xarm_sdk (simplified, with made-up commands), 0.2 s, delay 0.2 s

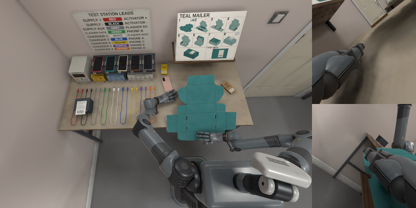R 309 -62 738, 7 42 -90, 12 90 43, 28, tips 58 103 74, 33 143 96, 6 153 101, -22 146 95. L 638 225 788, 21 -35 -91, -46 79 -41, 27, tips 58 -103 74, 33 -140 100, 6 -153 102, -22 -144 97. Base. Camera 100 300 1940, 41 2 -91, -2 -100 -3
right.set_servo_cartesian([308.7, -61.8, 737.8, 154.6, 0.8, 171.9])
right.set_gripper_position(251)
right.move_thumb(57.8, 103.0, 74.2)
right.move_index(33.3, 142.6, 96.0)
right.move_middle(5.6, 153.1, 101.5)
right.move_ring(-22.0, 145.7, 95.2)
left.set_servo_cartesian([637.6, 225.0, 787.7, -156.0, 0.4, -149.6])
left.set_gripper_position(239)
left.move_thumb(57.6, -102.9, 74.4)
left.move_index(32.9, -139.7, 100.5)
left.move_middle(5.6, -153.0, 101.7)
left.move_ring(-21.9, -144.1, 97.3)
base.move(0.0, 0.0, 0.0)

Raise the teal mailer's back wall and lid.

right.set_servo_cartesian([307.2, -61.9, 751.9, 154.9, 0.7, 171.8])
right.move_thumb(58.6, 103.1, 74.3)
right.move_index(33.5, 142.5, 96.1)
right.move_middle(5.6, 152.5, 101.7)
right.move_ring(-22.0, 142.6, 98.3)
left.set_servo_cartesian([636.2, 164.7, 787.0, -156.0, 0.5, -149.6])
left.set_gripper_position(243)
left.move_thumb(57.5, -102.9, 74.4)
left.move_index(32.8, -142.1, 97.2)
left.move_ring(-22.1, -144.1, 97.3)
